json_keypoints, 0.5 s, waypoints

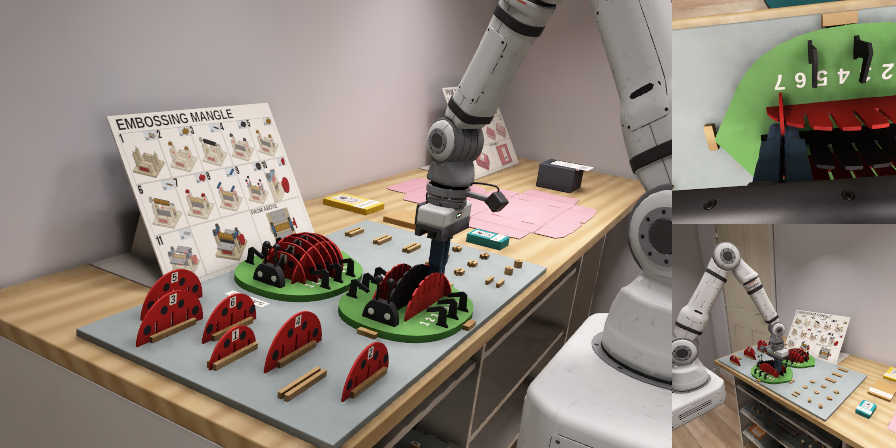R 432 -161 61, -1 0 -100, 0 100 0, 2. Base. Camera -6 884 459, 50 -82 -28, -83 -54 10
{"arm": {"points": [432.2, -161.0, 181.1, 431.7, -171.4, 61.0, 431.6, -149.6, 61.1]}, "base": [0.0, 0.0, 0.000]}

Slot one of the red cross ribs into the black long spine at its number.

{"arm": {"points": [432.1, -161.3, 176.8, 431.3, -170.7, 56.8, 431.2, -150.6, 56.9]}, "base": [-0.2, 0.0, 0.000]}
